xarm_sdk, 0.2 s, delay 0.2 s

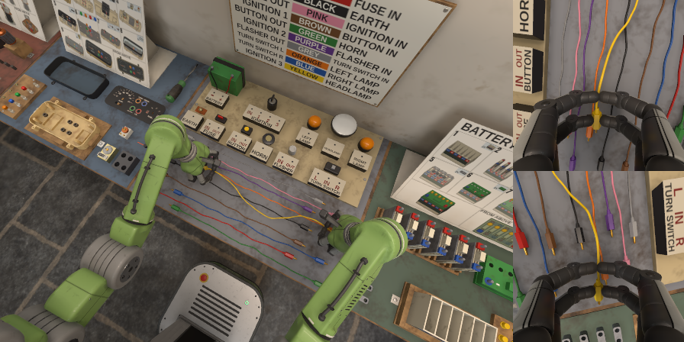R 525 -238 43, 10 17 -98, 99 -15 8, 0, tips 19 -8 131, 18 6 132, -18 11 130, -18 -12 130. L 526 178 43, 11 -17 -98, -99 -12 -9, 0, tips 18 7 131, 18 -6 131, -18 -14 130, -18 9 130. Base. Camera 359 -88 790, 29 16 -94, 46 -89 -1
right.set_servo_cartesian([524.7, -237.8, 43.0, 175.5, -10.8, 81.9])
right.set_gripper_position(0)
right.move_thumb(18.6, -7.9, 131.4)
right.move_index(18.4, 5.5, 131.6)
right.move_middle(-18.4, 11.1, 130.1)
right.move_ring(-18.4, -12.0, 130.3)
left.set_servo_cartesian([526.1, 177.5, 42.7, -174.6, -10.7, -84.4])
left.set_gripper_position(0)
left.move_thumb(18.4, 6.8, 131.5)
left.move_index(18.4, -6.4, 131.2)
left.move_middle(-18.4, -13.7, 130.0)
left.move_ring(-18.4, 9.5, 130.2)
base.move(0.0, 0.0, 0.0)

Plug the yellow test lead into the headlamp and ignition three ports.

right.set_servo_cartesian([576.4, -222.0, 64.2, 168.9, -24.4, 74.6])
right.set_gripper_position(2)
right.move_thumb(18.6, 0.6, 125.9)
right.move_index(18.4, -7.5, 123.1)
right.move_middle(-18.4, 0.6, 123.9)
right.move_ring(-18.4, -1.5, 124.7)
left.set_servo_cartesian([577.4, 153.7, 64.5, -168.5, -24.4, -77.9])
left.move_thumb(18.4, -1.7, 126.0)
left.move_index(18.4, 7.0, 123.0)
left.move_middle(-18.4, -3.1, 124.5)
left.move_ring(-18.4, -1.0, 124.2)
